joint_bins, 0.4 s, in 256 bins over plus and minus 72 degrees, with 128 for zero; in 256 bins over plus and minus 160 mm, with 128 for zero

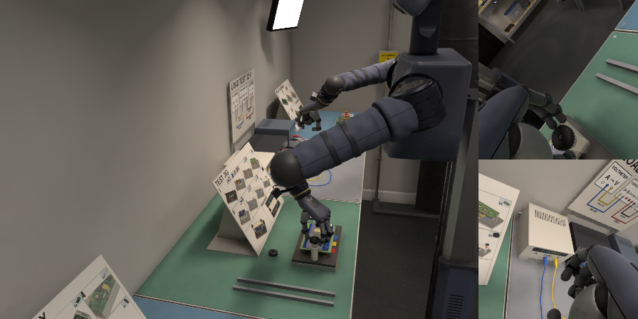R joints 16 83 -28 138 40 -81 83, 411 -359 312, 0 0 -100, 88 -48 0, 24, tips 16 20 106, 16 74 107, 6 43 74, -10 40 66, -21 39 59. L joints 65 21 -108 94 94 -88 -127, 316 105 104, 0 0 -100, 92 -39 0, 36, tips 15 -21 124, 24 -72 125, 6 -73 125, -10 -40 65, -22 -39 59. Torso joints 930. Base. Camera 170 1248 822, 30 -88 -36, -95 -30 -5

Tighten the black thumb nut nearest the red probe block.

128 128 128 128 128 128 128 64 128 128 128 128 128 128 128 128 128 128 128 128 128 128 128 118 153 141 137 137 163 180 98 128 128 128 128 128 128 128 128 128 128 128 129 128 128 128 128 128 128 128
